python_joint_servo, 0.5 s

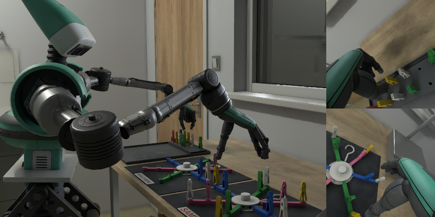R joints 62 65 -46 111 -120 79 -142, 524 -285 187, 0 0 -100, 100 0 0, 96, tips 15 -12 123, 21 106 124, 4 106 125, -13 107 122, -28 104 102. L joints 109 72 -119 64 96 -42 7, 561 591 106, 0 0 -100, -96 -26 0, 13, tips 15 -27 124, 15 -67 126, 6 -43 74, -10 -41 66, -22 -39 59. Torso joints 301. Base. Camera 187 -1243 441, 14 98 -13, 99 -14 -2
right.servo_j([1.077, 1.141, -0.796, 1.943, -2.097, 1.377, -2.474])
right.gripper.move(0.096)
right.move_thumb(0.015, -0.012, 0.123)
right.move_index(0.021, 0.106, 0.124)
right.move_middle(0.004, 0.106, 0.125)
right.move_ring(-0.013, 0.107, 0.122)
right.move_little(-0.028, 0.104, 0.102)
left.servo_j([1.900, 1.262, -2.071, 1.117, 1.683, -0.737, 0.123])
left.gripper.move(0.013)
left.move_thumb(0.015, -0.027, 0.124)
left.move_index(0.015, -0.067, 0.126)
left.move_middle(0.006, -0.043, 0.074)
left.move_ring(-0.010, -0.041, 0.066)
left.move_little(-0.022, -0.039, 0.059)
torso.move(0.301)
base.move(0.000, 0.000, 0.000)

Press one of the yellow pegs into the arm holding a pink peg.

left.servo_j([1.817, 1.234, -2.071, 1.085, 1.700, -0.664, 0.141])
left.gripper.move(0.014)
left.move_thumb(0.015, -0.028, 0.124)
left.move_little(-0.021, -0.039, 0.059)
